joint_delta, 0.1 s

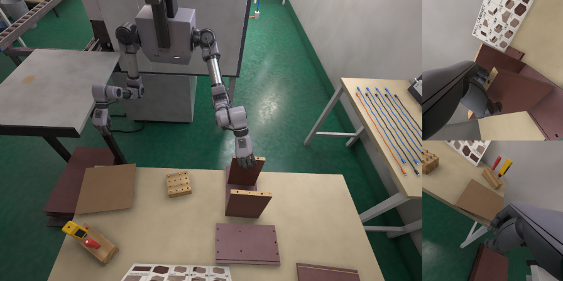R joints 7 3 126 2 -96 2, 463 -278 923, -1 1 -100, 100 -1 -1, 17, tips 16 31 125, 22 62 125, 5 63 125, -11 40 66, -27 38 59. L joints 40 18 85 0 -85 -18, 635 473 1022, 1 42 -91, -100 5 1, 36, tips 15 -21 124, 23 -74 125, 5 -72 125, -13 -71 121, -33 -71 109. Torso joints 445. Base. Camera 1177 339 1855, -61 -4 -79, -10 99 3

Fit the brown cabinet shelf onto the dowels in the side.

Rt500500500i500500500m500500501r500500500l500500500 L500500500500500500498t500499500i500502500m500500500r500499500l500499500
